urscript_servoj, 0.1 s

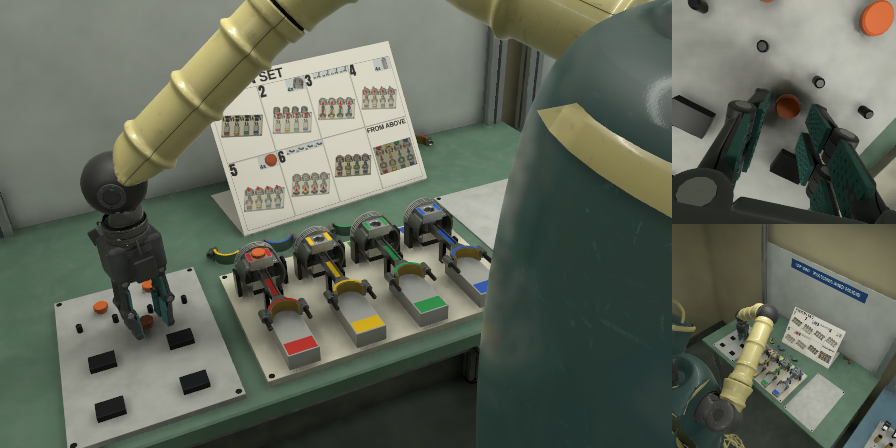R joints 111 -9 44 80 -53 -50 63, 737 223 30, 0 0 -100, 5 -100 0, 37. Torso joints 740. Base. Camera -108 410 675, 72 -46 -52, -56 -82 -5
servoj([1.9352, -0.1595, 0.7619, 1.4025, -0.9166, -0.8652, 1.1045])
rq_move(172)
set_torso([0.740])
set_base([0.000, 0.000, 0.0000])

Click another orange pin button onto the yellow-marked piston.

servoj([1.9336, -0.1613, 0.7590, 1.4029, -0.9181, -0.8603, 1.1061])
set_base([0.000, 0.000, -0.0001])
